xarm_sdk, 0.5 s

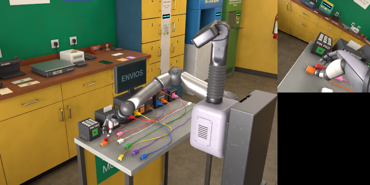R 557 142 910, 9 34 -94, 96 -27 0, 26, tips 13 20 105, 20 59 105, 5 59 105, -8 34 55. Base. Camera -410 949 1617, 63 -69 -36, -74 -67 -1
arm.set_servo_cartesian([556.5, 142.0, 910.3, -180.0, -20.4, 74.5])
arm.set_gripper_position(273)
arm.move_thumb(13.1, 20.2, 104.7)
arm.move_index(20.2, 58.5, 105.4)
arm.move_middle(5.2, 58.7, 105.3)
arm.move_ring(-8.1, 34.0, 55.3)
base.move(0.0, 0.0, 0.0)

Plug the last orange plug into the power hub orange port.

arm.set_servo_cartesian([560.2, 175.3, 866.7, -179.5, -20.6, 74.2])
arm.move_thumb(13.0, 20.0, 104.7)
arm.move_index(20.1, 58.5, 105.8)
arm.move_middle(5.7, 58.3, 105.3)
arm.move_ring(-8.1, 34.0, 56.0)
